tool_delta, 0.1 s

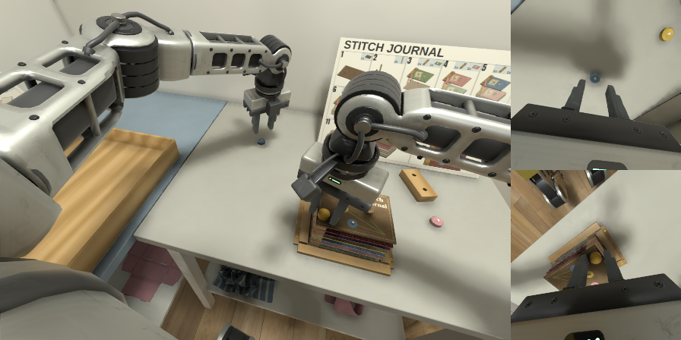R 124 336 222, 0 100 1, -80 -1 60, 29. L 22 373 537, -7 98 16, 90 -1 44, 38. Base. Head 25 46. Camera 439, 0 72 70, 100 0 0

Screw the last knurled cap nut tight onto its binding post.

R500500500500500445500 B500500500
